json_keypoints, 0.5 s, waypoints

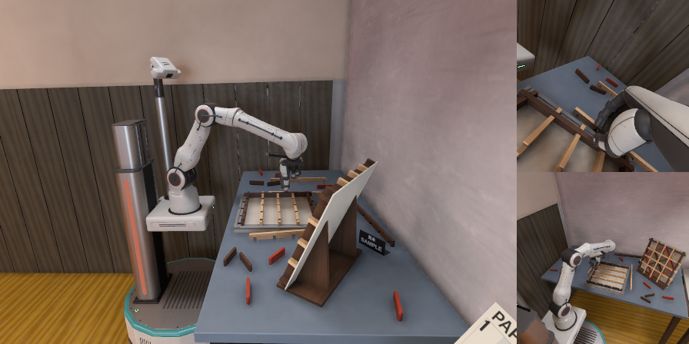R 579 -32 66, -1 8 -100, -4 100 8, 13, tips 22 50 176, 34 84 178, 9 84 178, -14 57 94, -30 56 84. Base. Camera 505 -1375 554, -4 96 -29, 100 3 -3
{"arm": {"points": [580.5, -41.6, 186.0, 579.9, -47.8, 65.1, 578.8, -15.4, 67.8], "thumb": [21.8, 49.8, 176.4], "index": [33.6, 83.7, 178.2], "middle": [8.9, 83.6, 177.7], "ring": [-14.0, 57.1, 94.0], "little": [-30.3, 56.1, 83.8]}, "base": [0.0, 0.0, 0.000]}

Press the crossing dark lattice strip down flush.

{"arm": {"points": [579.1, -42.5, 173.2, 579.1, -49.3, 52.2, 577.9, -15.0, 55.1], "thumb": [20.9, 47.7, 177.7], "middle": [8.9, 82.9, 177.7], "little": [-30.4, 55.1, 84.4]}}
